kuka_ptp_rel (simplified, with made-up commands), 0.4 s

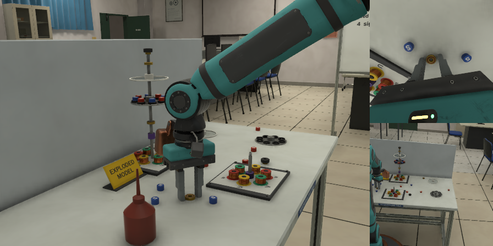R joints -9 -4 127 0 57 42, 543 74 13, 0 0 -100, 55 84 0, 33. Camera 152 695 358, 53 -82 -23, -84 -54 -2

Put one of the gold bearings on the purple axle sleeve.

PTP_REL {A1 -0.08, A2 0.08, A3 -0.06, A4 0.00, A5 0.07, A6 0.09}
GRIP(19.6)
